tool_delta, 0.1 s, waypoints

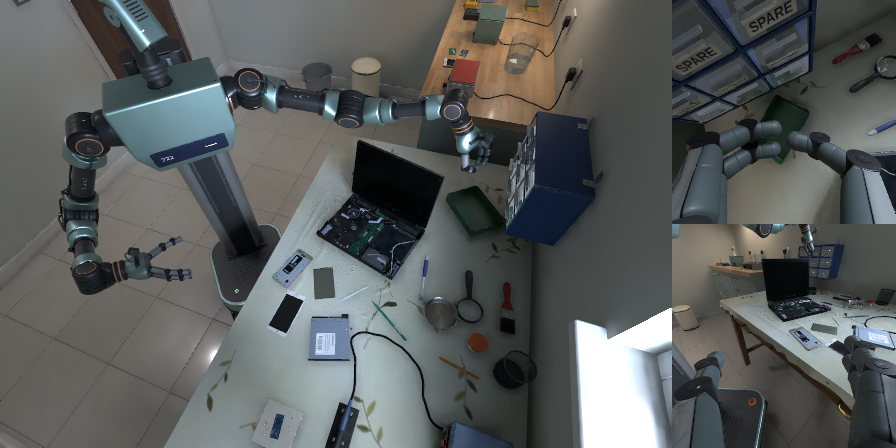R -519 854 525, 85 28 44, 47 -5 -88, 126, tips 0 -75 146, 12 74 147, -12 74 147. L 427 762 777, 50 84 -21, -69 24 -68, 5, tips 0 11 129, 12 -11 130, -12 -11 130. Camera 1804, -4 80 60, 100 5 0

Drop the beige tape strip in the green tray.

R499501500t500500500m500500500 L485450508514510496501t500501500i500500501m500500501
